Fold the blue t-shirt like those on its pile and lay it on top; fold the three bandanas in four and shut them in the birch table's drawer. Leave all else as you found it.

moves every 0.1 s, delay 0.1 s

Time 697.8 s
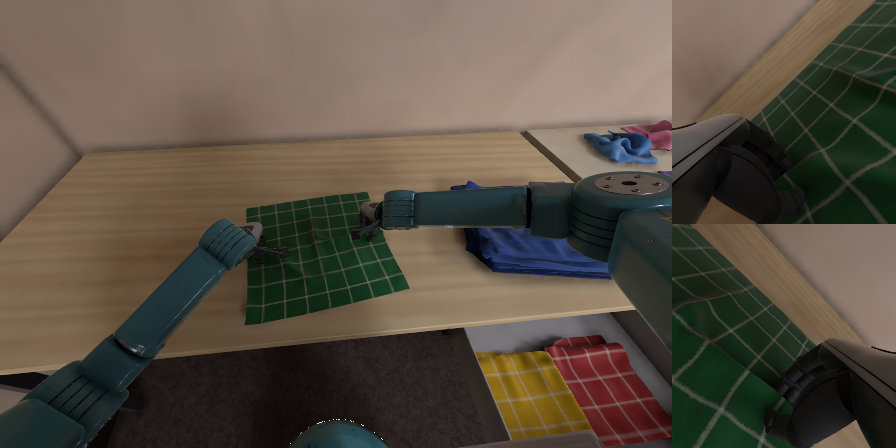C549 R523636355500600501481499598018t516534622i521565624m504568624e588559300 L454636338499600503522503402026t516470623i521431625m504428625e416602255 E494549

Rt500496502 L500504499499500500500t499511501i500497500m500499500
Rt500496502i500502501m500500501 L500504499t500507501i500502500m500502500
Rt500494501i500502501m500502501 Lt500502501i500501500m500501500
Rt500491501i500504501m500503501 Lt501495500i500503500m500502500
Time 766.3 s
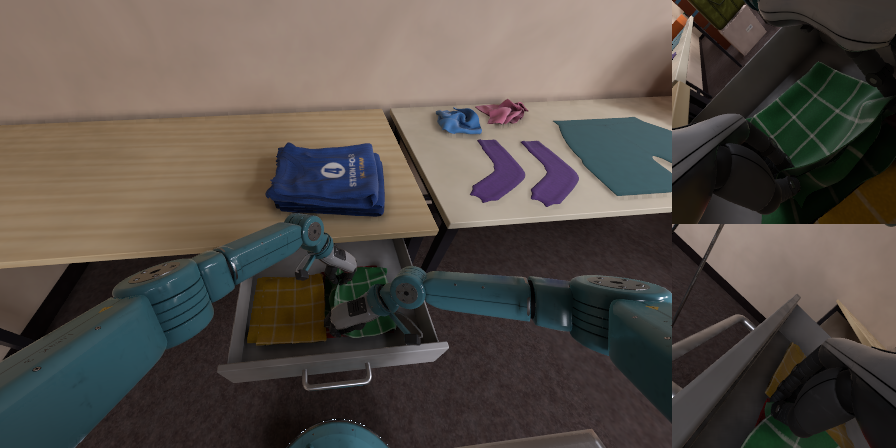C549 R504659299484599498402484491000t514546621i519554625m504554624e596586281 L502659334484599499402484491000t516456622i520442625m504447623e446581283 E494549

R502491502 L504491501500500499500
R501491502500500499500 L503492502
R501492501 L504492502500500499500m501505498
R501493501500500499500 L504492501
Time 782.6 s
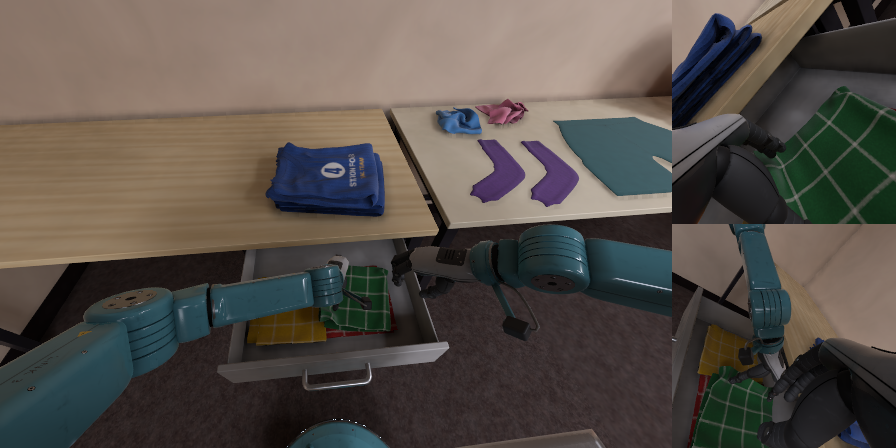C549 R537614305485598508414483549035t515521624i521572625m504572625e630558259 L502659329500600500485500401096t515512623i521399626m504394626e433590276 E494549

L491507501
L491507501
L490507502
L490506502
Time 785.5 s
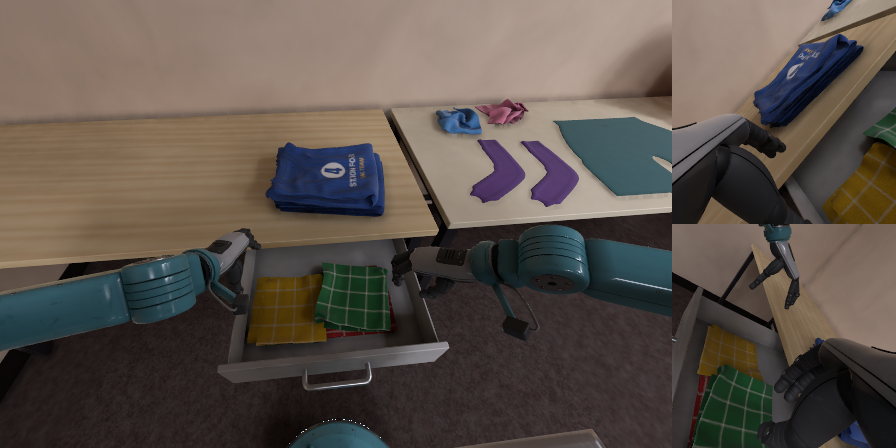C549 R537614305485598508414483549035t515521624i521572625m504572625e630558259 L451614315502598518491518402096t515512623i521399626m504394626e379565255 E494549

L470483490
L478488493501499500500
L489494497501499500500
L496498499
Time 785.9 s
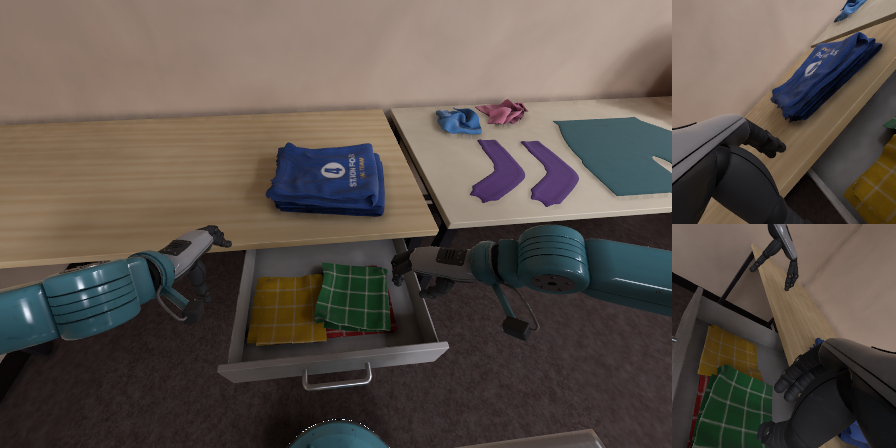C549 R537614305485598508414483549035t515521624i521572625m504572625e630558259 L442609312501598521492521403096t515512623i521399626m504394626e373559246 E494549

hold
hold
hold
B496500500
B484500500
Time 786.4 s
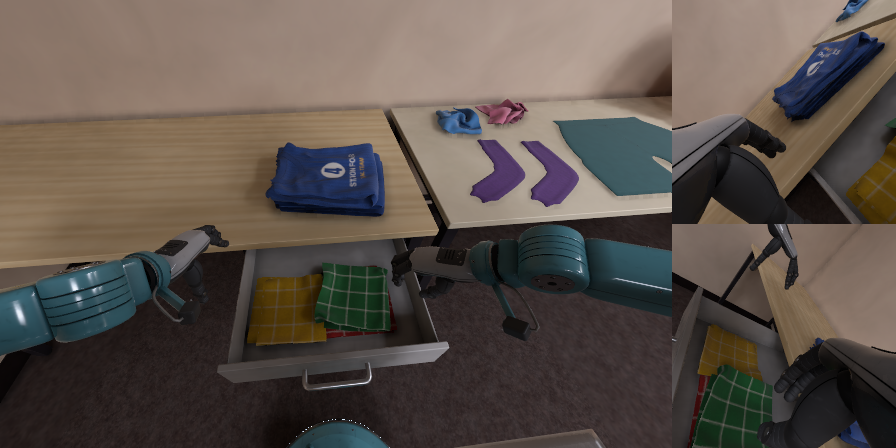C549 R537614305485598508414483549035t515521624i521572625m504572625e630558258 L441609312501598521492521403096t515512623i521399626m504394626e373559245 E494549

B468500499
B455500499
B450500499
B454500499
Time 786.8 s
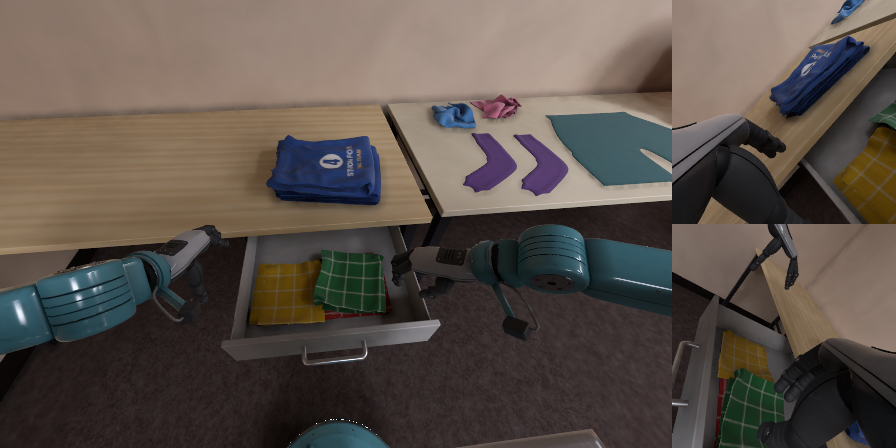C549 R537614305485598508414483549035t515521624i521572625m504572625e630558259 L441609312501598521492521403096t515512623i521399626m504394626e373559246 E494549

B465500499
B481500500
hold
hold
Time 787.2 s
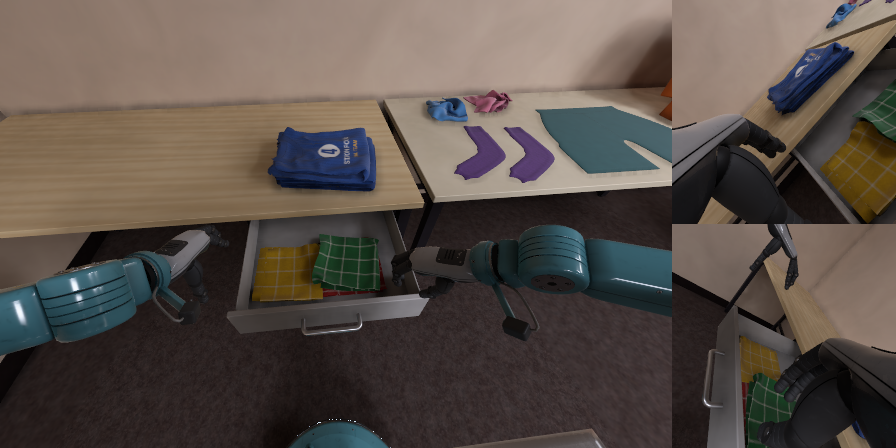C549 R537614305485598509414482549035t515521624i521572625m504572625e630558259 L441609312501598521492521403096t515512623i521399626m504394626e373559246 E494549

hold
hold
hold
hold
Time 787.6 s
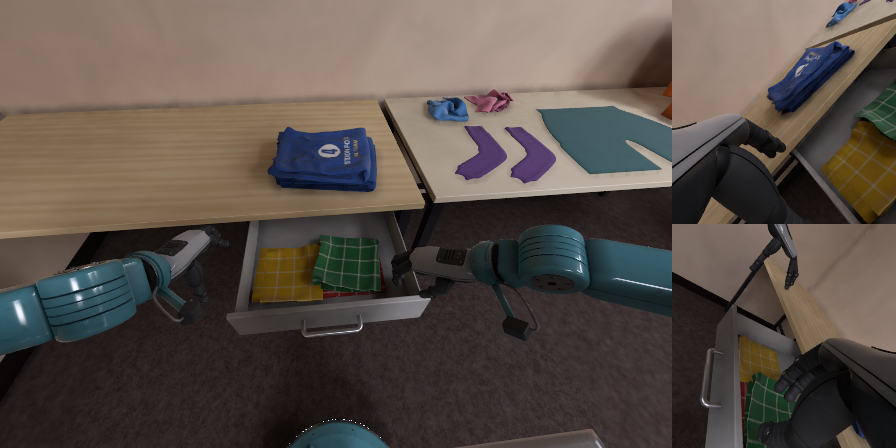C549 R537614305485598508414483549035t515521624i521572625m504572625e630558259 L441609312501598521492521403096t515512623i521399626m504394626e373559246 E494549

R500501500t500501500i500499500m500499500
R500504499501503501500
R500509497503507503500t500503500i500498500m500497500
R500515494504510504500t500503500i500499500m500499500
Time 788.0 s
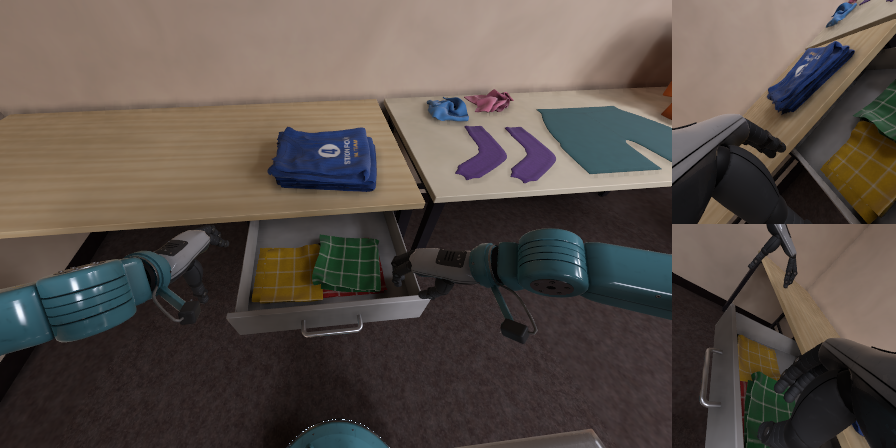C549 R538616304483598512418479554032t515523624i521571625m504570625e630558257 L441609312501598521492521403096t515512623i521399626m504394626e373559246 E494549

R500519492505513506500t501509498i500496499m500498499
R499520492506514507500t500503500i500496500m500497500
R499521492507514506500t500505499m500498499
R499521492507514506500t500498501i500501501m500499501
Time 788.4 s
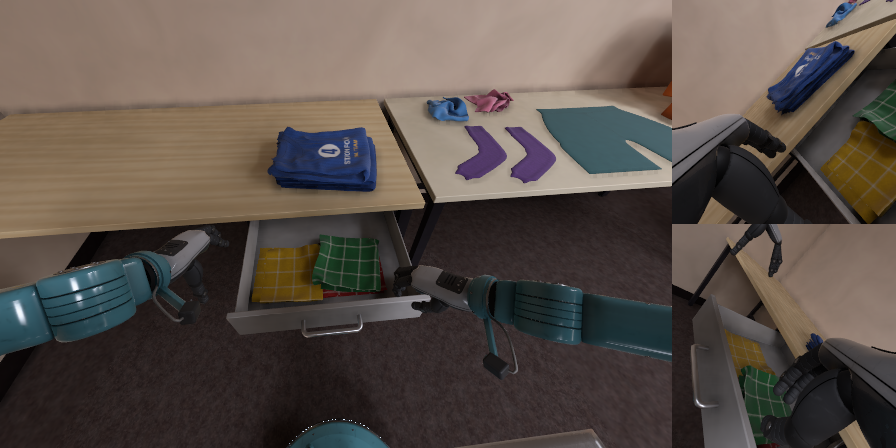C549 R537625301478595524432468566023t515529624i521567625m504568625e630565251 L441609312501598521492521403096t515512623i521399626m504394626e373559246 E494549

R499521493507515506500t500502500i500496500m500496500
R499520493507515506500
R499521494507515506500t500503500i500495500m500495500
R498521496508515505500t500503500i500496500m500495500
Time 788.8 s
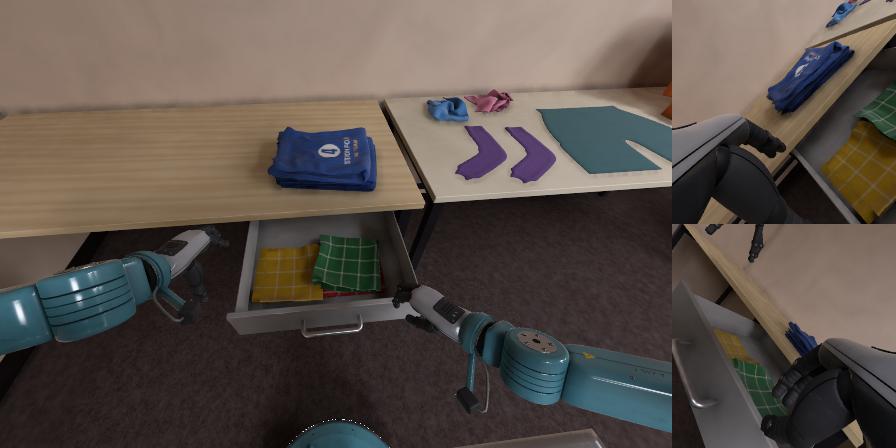C549 R537633299476590537452456575018t515530624i521563625m504563625e626578240 L441609312501598521492521403096t515512623i521399626m504394626e373559246 E494549

R498522498508514504500i500496500m500495500e481532473
R497522500509514503500t500503500i500495500m500495500e477532474
R497522500509514503500t500503500i500495500m500495500
R497522500509515503500t500503500i500496500
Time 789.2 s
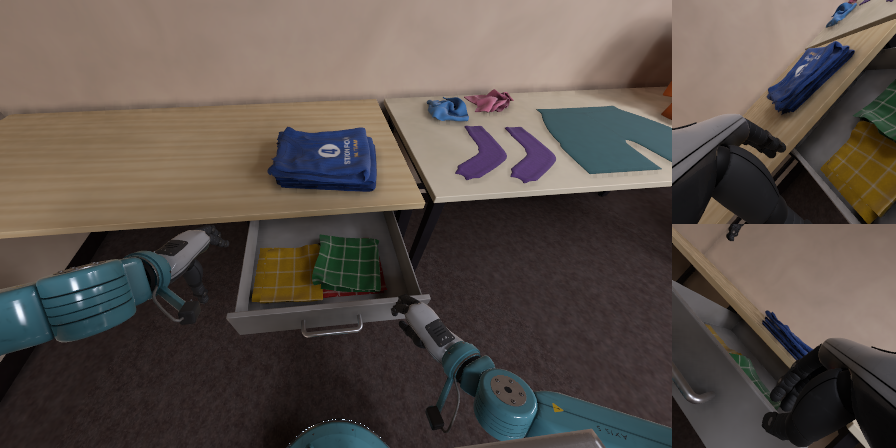C549 R536641300480584551468445577010t516533624i521558625m504558625e617591228 L441609312501598521492521403096t515512623i521399626m504394626e373559246 E494549

R497522501509515503500t500503500i500495500m500495500
R496524504509514503500t500503500i500495500m500495500
R496526507508514502500t499503500i500495500m500495500
R497523508506511501500t499504501
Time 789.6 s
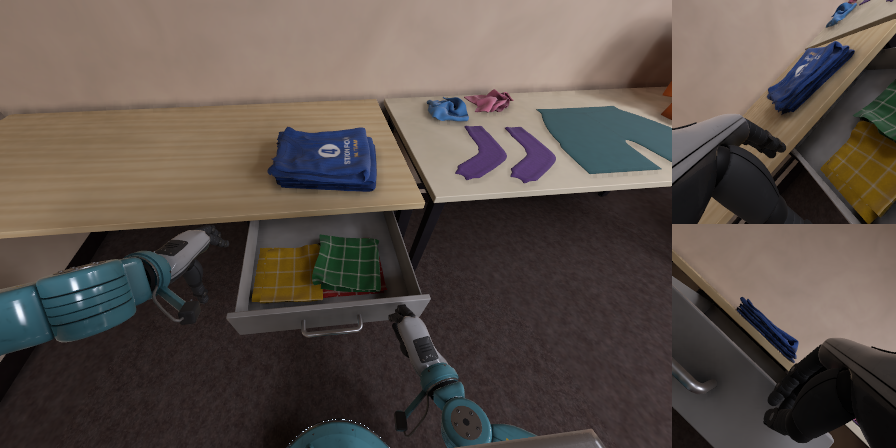C549 R535651302489576564487435575001t516536624i521553626m504552626e603603220 L441609312501598521492521403096t515512623i521399626m504394626e373559246 E494549

R498518508504508501500
R499510506502505501500t500505500
R499504502501502500500t501505498i500497499m500498499
Rt501513495i499492497m500496498
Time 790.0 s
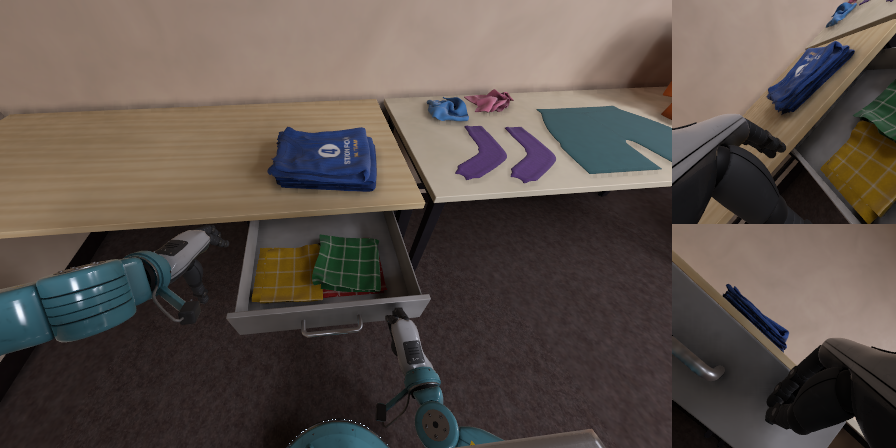C549 R534656304493573568493432573000t515540625i521551626m504550625e596607220 L441609312501598521492521403096t515512623i521399626m504394626e373559246 E494549

Rt502521491i498485493m501493496
Rt502513495i499490496m501496498
Rt502504499i501496498m500499500
Rt502501499i503498499m499501500
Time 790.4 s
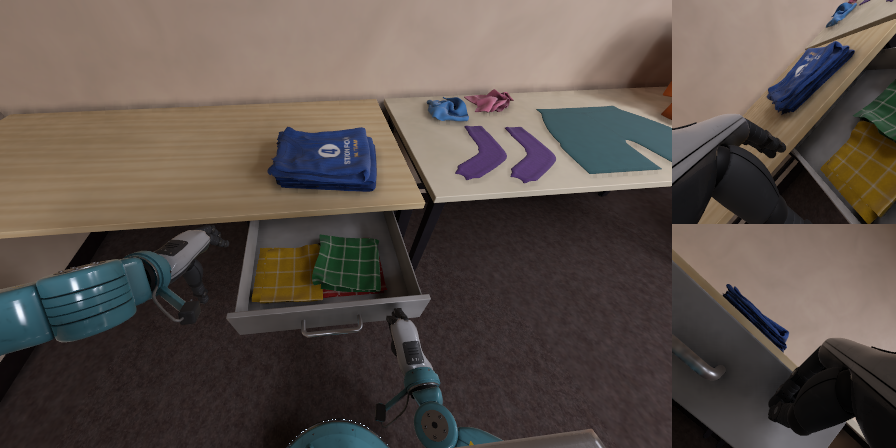C549 R534656304493573568493432573000t515542624i521551625m504549625e596607220 L441609312501598521492521403096t515512623i521399626m504394626e373559246 E494549

R500500501
Rt500501499
hold
Rm501499500
Ri500498500
hold
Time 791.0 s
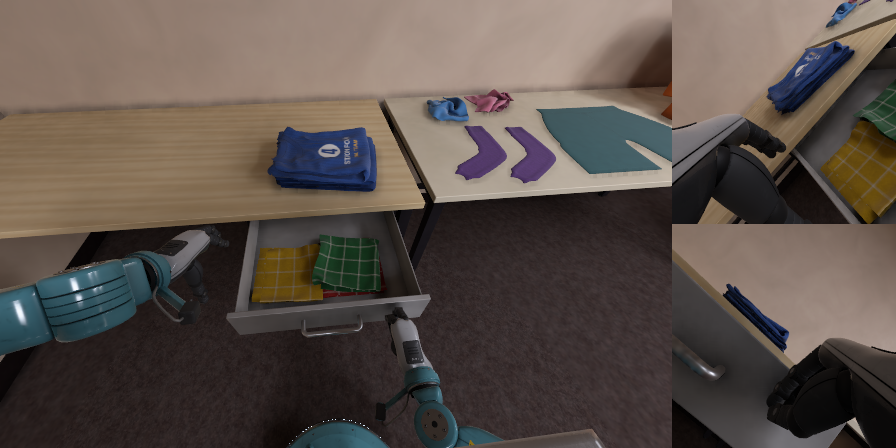C549 R534656304493573568493432573000t514541623i522551625m504549624e596607220 L441609312501598521492521403096t515512623i521399626m504394626e373559246 E494549

R500500502
R500500504i499498499
R499500506
R499500507
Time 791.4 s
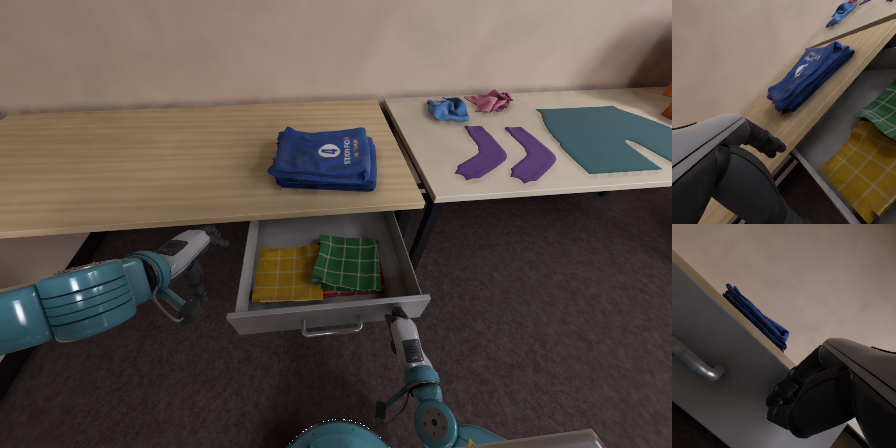C549 R534656305493573568493432573000t514541623i522550625m505549625e596607221 L441609312501598521492521403096t515512623i521399626m504394626e373559246 E494549

R499500507
R500500507i500498499
R500500508t501503499
R499500511
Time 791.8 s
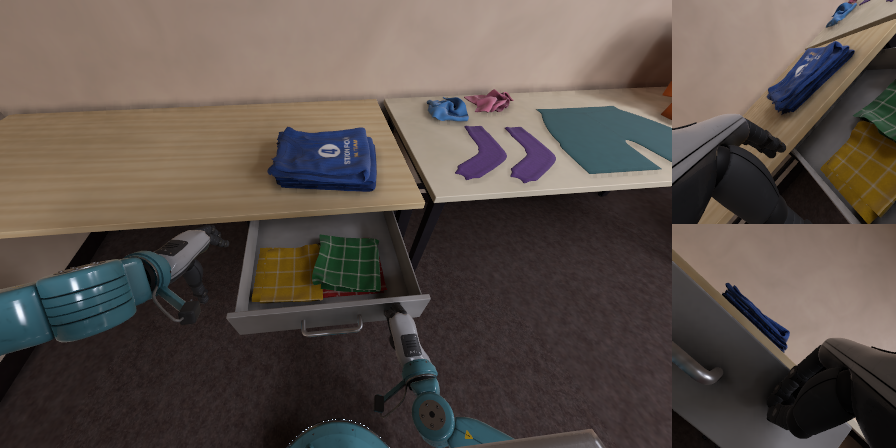C549 R534656308493573568493432573000t515540624i521550625m505547624e595608223 L441609312501598521492521403096t515512623i521399626m504394626e373559246 E494549

R499500512
R499500513
R499500515
R499500518
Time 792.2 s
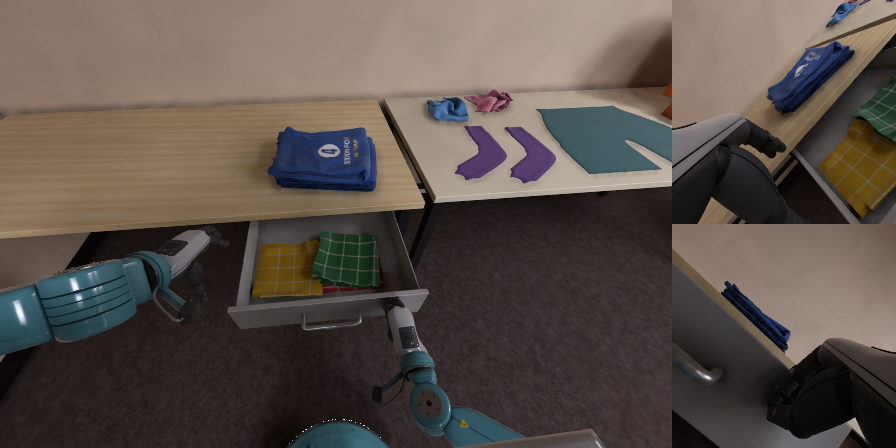C549 R533656312493573568493432573000t515540623i521551625m505547624e594609225 L441609312501598521492521403096t515512623i521399626m504394626e373559246 E494549

R499500520
R498500521
R498500522e496502516
R498500522
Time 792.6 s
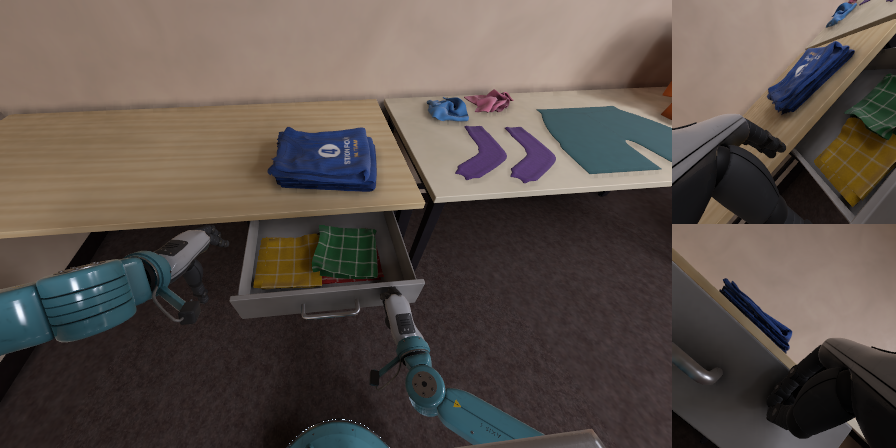C549 R532656320493573568493432573000t515540623i521551625m505547624e592610230 L441609312501598521492521403096t515512623i521399626m504394626e373559246 E494549

R498500523
R498500523
R498500523i499497500
R498500523
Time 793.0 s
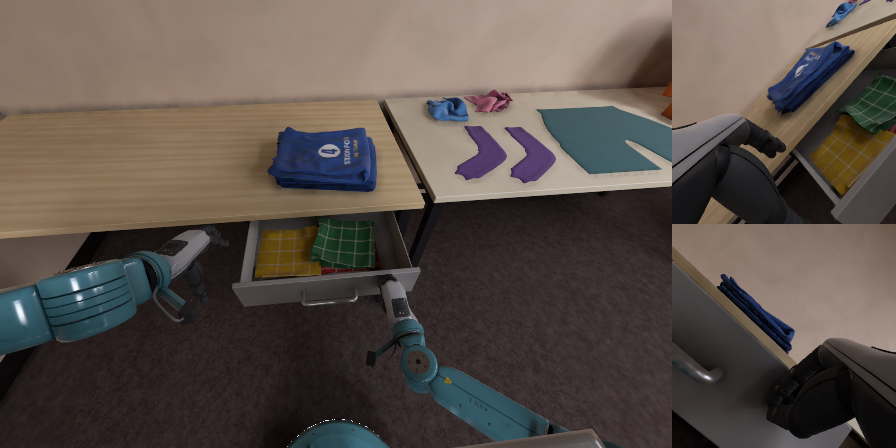C549 R532656329493573568493432573000t515540623i521551625m505547624e589611236 L441609312501598521492521403096t515512623i521399626m504394626e373559246 E494549

R498500524
R498500524
R498500523
R498500523
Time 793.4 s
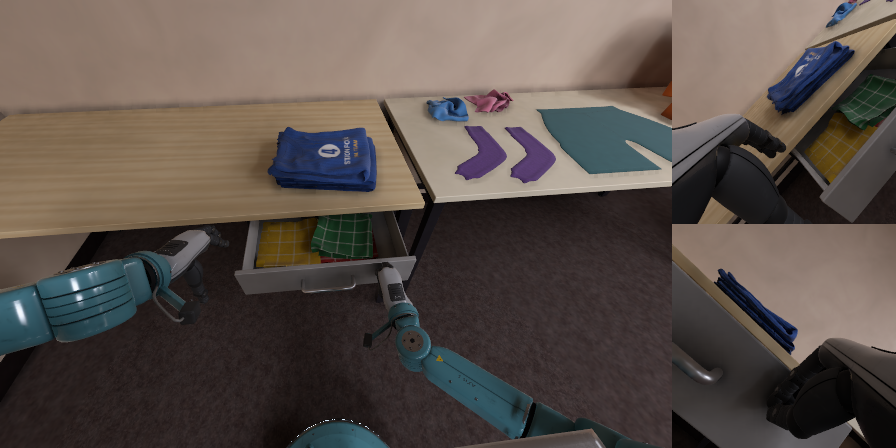C549 R531656338493573568493432573000t515540624i521550626m505547624e585612242 L441609312501598521492521403096t515512623i521399626m504394626e373559246 E494549

R498500523
R498500523
R498500523
R498500523
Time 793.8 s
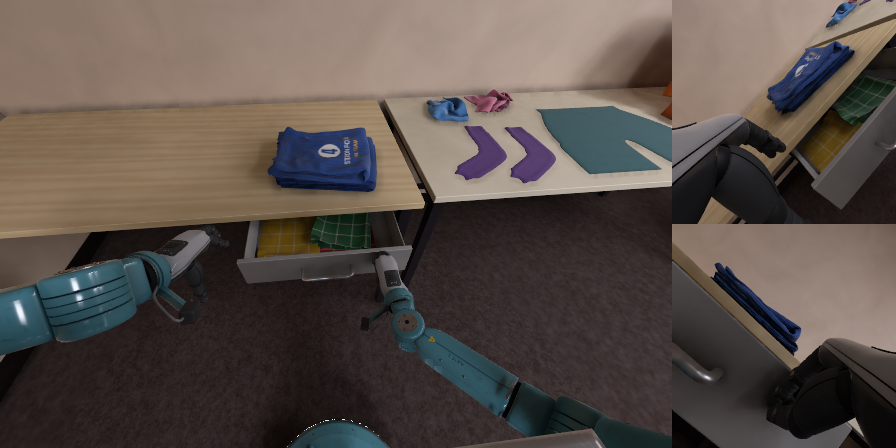C549 R530656347493573568493432573000t515540624i521550626m505547624e582612248 L441609312501598521492521403096t515512623i521399626m504394626e373559246 E494549

R498500524
R498500524
R499500523
R499500522
